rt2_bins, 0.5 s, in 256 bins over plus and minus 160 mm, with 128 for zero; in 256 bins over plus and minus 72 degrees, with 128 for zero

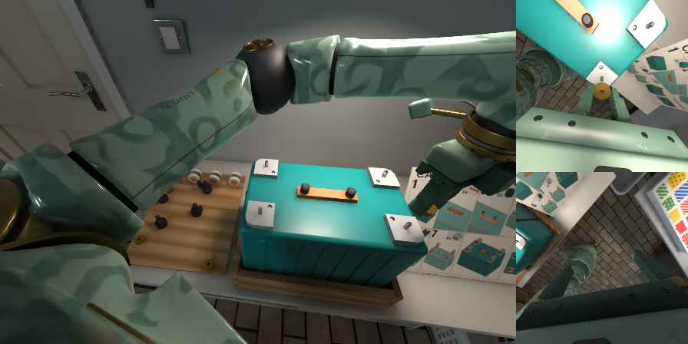R 415 -391 501, 0 0 -100, 0 -100 0, 110. L 474 -45 347, 0 -1 -100, 85 -53 0, 28. Base. Head 38 45. Camera 143 50 624, 56 43 -71, 61 -79 0

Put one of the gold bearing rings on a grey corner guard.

0 128 128 128 128 128 128 0 128 128 94 128 128 128 255 128 128 128 128 128
